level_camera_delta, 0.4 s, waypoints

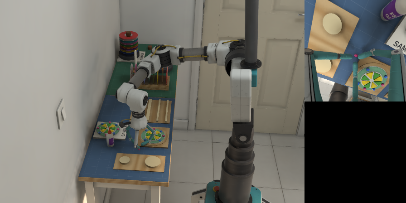R -61 1338 1584, 0 100 0, 15 0 99, 19, tips 0 -16 168, 13 8 168, -14 8 167. Base. Camera 2099, 0 56 83, 100 0 0

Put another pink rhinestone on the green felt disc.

R498522502509495499501t500500500i500500500m500500500 B500500500
